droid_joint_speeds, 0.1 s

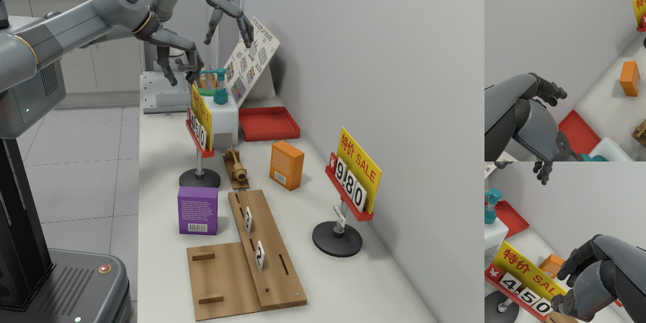R joints 91 75 -61 128 80 -67 52, 529 -52 1130, 12 4 -99, 87 49 12, 22, tips 17 27 124, 25 66 125, 6 66 124, -13 40 66. L joints 66 63 -30 110 65 -101 53, 602 215 1150, 0 0 -100, -100 -7 0, 96, tips 17 13 122, 29 -106 123, 6 -107 125, -18 -107 121. Torso joints 584. Camera 764 -964 1483, -7 85 -53, 99 11 4

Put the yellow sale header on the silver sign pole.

[-0.13, 0.36, 0.12, 0.29, 0.12, 0.09, -0.05, 0.77, 0.000, 0.000, 0.000, 0.000, 0.000, 0.000, 0.000, 0.000, 0.000, 0.000, 0.000, 0.000, -0.01, 0.00, 0.00, 0.00, 0.00, 0.01, -0.01, 0.00, 0.000, 0.000, 0.000, 0.000, 0.000, 0.000, 0.000, 0.000, 0.000, 0.000, 0.000, 0.000, 0.000]
